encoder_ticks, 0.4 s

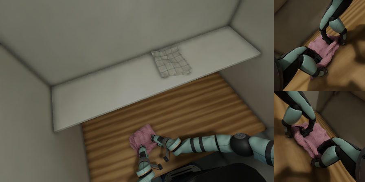R joints 42 -10 -85 44 10 -39 87, 374 171 15, 4 14 -99, 86 50 10, 32, tips 13 19 104, 18 62 106, 4 64 104. L joints -4 40 -41 97 -2 -40 78, 340 254 15, 13 -10 -99, -99 -3 -13, 29, tips 13 -19 104, 18 -59 105, 4 -61 105. Torso joints 450. Base. Camera 182 242 1003, 52 -6 -85, -28 -95 -11
2530,1939,1084,2553,2162,1608,3032,32,13,19,104,18,62,106,4,64,104,2000,2508,1583,3148,2023,1592,2939,29,13,-19,104,18,-59,105,4,-61,105,450,0,0,2048

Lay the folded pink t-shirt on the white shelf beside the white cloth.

2531,1935,1081,2540,2171,1615,3025,27,13,23,104,18,60,105,4,65,105,2002,2508,1581,3143,2026,1594,2938,16,13,-25,104,18,-51,106,4,-55,105,450,0,0,2048
